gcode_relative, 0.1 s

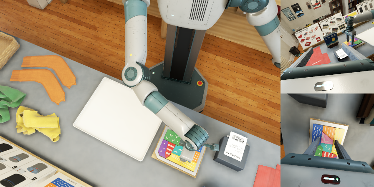R 658 138 47, 0 0 -100, 99 -14 0, 67. L 453 484 342, 88 -35 -33, -42 -89 -19, 128. Base. Camera 905 39 1115, -40 -16 -90, -27 96 -4

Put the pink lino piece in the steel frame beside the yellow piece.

T1 G91 G1 X0.0 Y0.0 Z0.0 A0.0 B0.0 C0.0 S67.8
